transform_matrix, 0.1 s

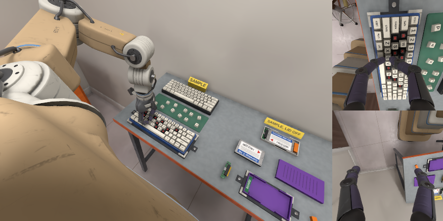R 326 -426 220, 0 0 -100, 0 100 0, 126, tips 0 -74 146, 0 74 147. L 266 391 54, 0 0 -100, 98 21 0, 8, tips 0 12 146, 0 -12 147. Base. Head 48 50. Camera 69 57 571, 43 48 -77, 74 -67 0
right matrix: -1.000 0.001 -0.002 0.326 0.001 1.000 0.000 -0.426 0.002 0.000 -1.000 0.220; gripper: 0.126; thumb: 0.000 -0.074 0.146; index: 0.000 0.074 0.147
left matrix: -0.212 0.977 0.003 0.266 0.977 0.212 0.000 0.391 -0.001 0.003 -1.000 0.054; gripper: 0.008; thumb: 0.000 0.012 0.146; index: 0.000 -0.012 0.147
base: 0.000 0.000 0.000
head: 0.837 0.874

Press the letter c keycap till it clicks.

right matrix: -1.000 0.001 -0.001 0.326 0.001 1.000 0.001 -0.426 0.001 0.001 -1.000 0.220
left matrix: -0.211 0.977 0.003 0.267 0.977 0.211 -0.001 0.391 -0.002 0.003 -1.000 0.054; gripper: 0.000; thumb: 0.000 0.007 0.146; index: 0.000 -0.008 0.146
head: 0.835 0.873
